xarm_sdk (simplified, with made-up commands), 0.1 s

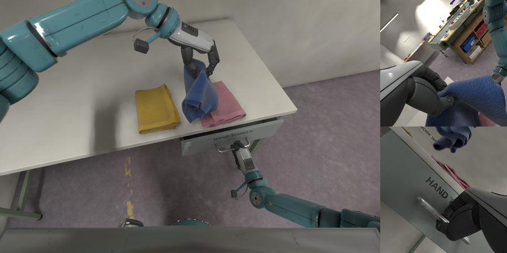R 460 -185 687, 74 18 -64, 63 15 77, 0, tips 15 44 121, 18 53 123, 4 52 123. L 519 -34 1045, 0 -18 -98, 1 98 -18, 5, tips 18 -38 123, 21 -59 124, 4 -58 124. Base. Head 0 57. Camera 130 0 1375, 54 0 -84, 0 -100 0
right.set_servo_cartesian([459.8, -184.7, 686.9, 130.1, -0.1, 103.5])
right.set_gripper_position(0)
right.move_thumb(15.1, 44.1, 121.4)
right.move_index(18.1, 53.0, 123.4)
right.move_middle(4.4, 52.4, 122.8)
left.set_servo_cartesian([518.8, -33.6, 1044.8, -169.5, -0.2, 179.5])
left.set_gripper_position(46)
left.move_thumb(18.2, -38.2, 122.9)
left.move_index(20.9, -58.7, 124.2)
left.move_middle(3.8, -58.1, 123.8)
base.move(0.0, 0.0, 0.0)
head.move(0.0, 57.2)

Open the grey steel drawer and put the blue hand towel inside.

right.set_servo_cartesian([443.2, -189.2, 688.9, 129.9, -0.1, 103.5])
right.move_thumb(18.0, 66.8, 109.8)
right.move_index(19.8, 35.7, 115.2)
right.move_middle(4.6, 49.9, 121.5)
left.set_servo_cartesian([518.2, -33.6, 1045.3, -169.5, -0.1, 179.5])
left.set_gripper_position(0)
left.move_thumb(18.9, -65.3, 109.8)
left.move_index(20.0, -40.4, 116.3)
left.move_middle(4.7, -50.6, 120.1)
base.move(0.0, 0.1, 0.0)
